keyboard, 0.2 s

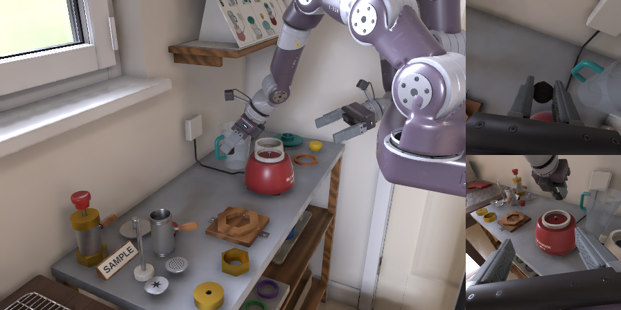R 266 404 1054, -92 29 -26, -29 -8 95, 94. L -21 443 1040, -58 79 19, 32 0 95, 30. Base. Camera 575, -1 41 91, 100 2 0

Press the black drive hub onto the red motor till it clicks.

L> d43 r13 x30
